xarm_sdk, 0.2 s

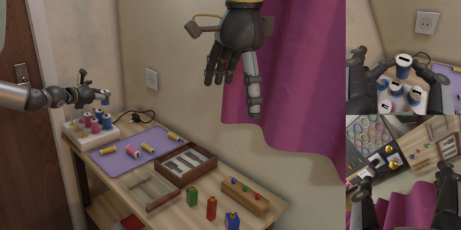R 529 -110 452, 0 0 -100, 0 100 0, 126, tips 0 -75 145, 23 74 147, 0 74 147, -23 74 147. L 307 567 186, 69 66 -30, 68 -73 -7, 28, tips 0 25 144, 23 -78 145, 0 -21 145, -23 -82 144. Base. Camera 283 -573 673, 24 85 -47, 96 -27 0
right.set_servo_cartesian([529.4, -110.1, 451.7, -179.9, -0.1, 180.0])
right.set_gripper_position(850)
right.move_thumb(0.0, -75.3, 145.1)
right.move_index(23.0, 73.7, 146.7)
right.move_middle(0.0, 73.7, 146.7)
right.move_ring(-23.0, 73.7, 146.7)
left.set_servo_cartesian([307.0, 566.9, 185.5, -165.8, -72.3, 29.3])
left.set_gripper_position(186)
left.move_thumb(0.0, 24.6, 144.2)
left.move_index(23.0, -77.9, 145.3)
left.move_middle(0.0, -20.7, 145.5)
left.move_ring(-23.0, -81.8, 143.8)
base.move(0.0, 0.0, 0.0)

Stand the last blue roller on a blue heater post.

right.set_servo_cartesian([529.3, -109.8, 451.9, -179.9, -0.1, 180.0])
right.move_index(23.0, 73.6, 146.8)
right.move_middle(0.0, 73.6, 146.8)
right.move_ring(-23.0, 73.6, 146.8)
left.set_servo_cartesian([281.0, 596.5, 182.2, -177.0, -74.2, 41.5])
left.set_gripper_position(86)
left.move_thumb(0.0, 3.7, 136.3)
left.move_index(23.0, -77.6, 145.5)
left.move_middle(0.0, 8.6, 132.5)
left.move_ring(-23.0, -81.5, 143.9)
